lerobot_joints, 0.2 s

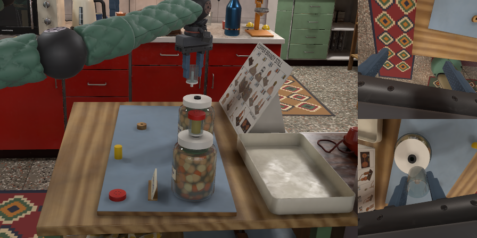R joints 100 -9 -88 45 -83 97 -70, 914 270 257, -1 0 -100, -82 -57 1, 37. L joints 158 78 -137 97 103 -108 16, 618 683 377, 0 0 -100, 0 -100 0, 110. Torso joints 562. Camera 862 -1164 661, 1 93 -36, 100 0 4
{"right_j1.pos": 100.1, "right_j2.pos": -8.9, "right_j3.pos": -87.7, "right_j4.pos": 45.4, "right_j5.pos": -83.0, "right_j6.pos": 97.1, "right_j7.pos": -69.8, "right_grip.pos": 34, "left_j1.pos": 158.4, "left_j2.pos": 78.5, "left_j3.pos": -137.2, "left_j4.pos": 97.2, "left_j5.pos": 103.4, "left_j6.pos": -108.5, "left_j7.pos": 15.7, "left_grip.pos": 100, "t1.pos": 562.2}

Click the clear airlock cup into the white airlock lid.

{"right_j1.pos": 99.2, "right_j2.pos": -8.9, "right_j3.pos": -88.2, "right_j4.pos": 43.6, "right_j5.pos": -84.1, "right_j6.pos": 96.4, "right_j7.pos": -82.3, "right_grip.pos": 0, "left_j1.pos": 158.5, "left_j2.pos": 78.5, "left_j3.pos": -137.2, "left_j4.pos": 97.3, "left_j5.pos": 103.4, "left_j6.pos": -108.5, "left_j7.pos": 15.7, "left_grip.pos": 100, "t1.pos": 562.2}
